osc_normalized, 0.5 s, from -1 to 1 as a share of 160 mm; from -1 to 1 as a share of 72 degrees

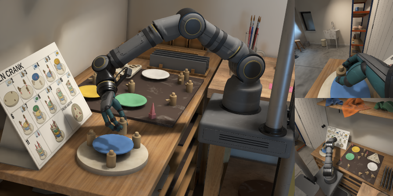R 385 364 979, -69 15 -71, 22 98 0, 22, tips 12 21 104, 17 55 106, 3 56 106. Base. Camera -5 1542 1589, 24 -89 -39, -96 -28 6

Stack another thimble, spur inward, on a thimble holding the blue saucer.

[0.014, 0.371, 0.006, 0.000, 0.003, -0.202, 0.83, 0.000, 0.000, 0.000, 0.000, 0.000, 0.000, 0.000, 0.000, 0.000, 0.000, 0.000, 0.000]
